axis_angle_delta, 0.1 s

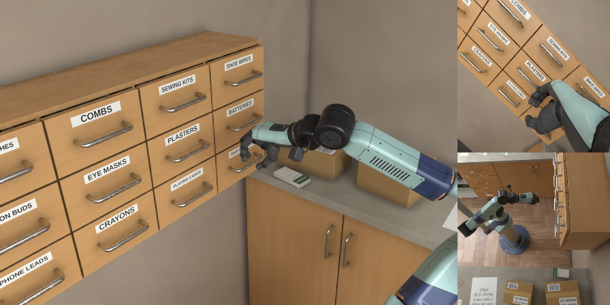R 240 -342 1269, 34 -34 -88, 75 -47 47, 23, tips 15 28 124, 23 65 125, 6 66 125, -10 40 65, -21 39 59. Camera 327 602 1785, -3 -89 -46, -100 5 -4

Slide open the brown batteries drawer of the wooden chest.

position: -1.6 -6.9 1.6; rotation: -0.33 -0.56 -0.75 12.2; gripper: 2.5; thumb: 0.0 -0.2 0.1; index: 0.0 0.2 0.0; middle: 0.0 0.2 0.1; ring: 0.0 0.0 0.1; little: 0.0 0.0 0.0
